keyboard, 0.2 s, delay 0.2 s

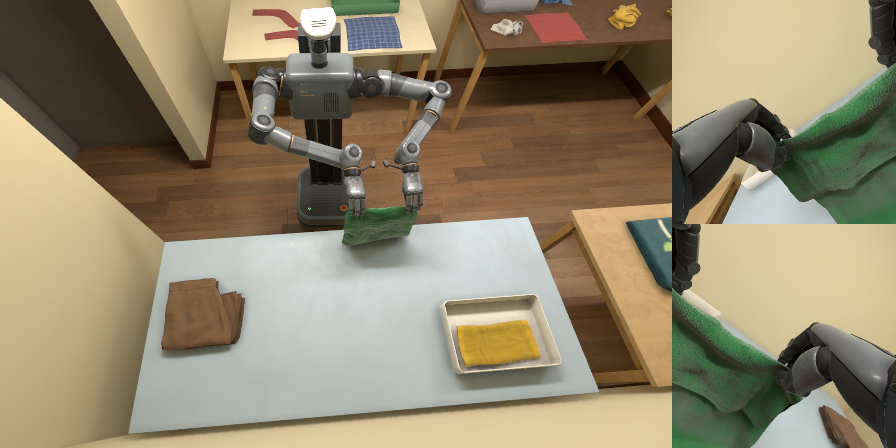R 87 1073 622, 4 85 -53, 7 -53 -84, 2, tips 18 41 121, 25 60 124, 6 59 124, -13 54 121. L 280 1073 638, 5 85 -53, -8 53 84, 1, tips 17 -42 122, 25 -61 125, 6 -60 125, -13 -54 121. Base. Camera 1329, 0 88 47, 100 0 0

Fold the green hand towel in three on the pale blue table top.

R> d2 f18 s19 x1 L> d2 f19 s19 x1
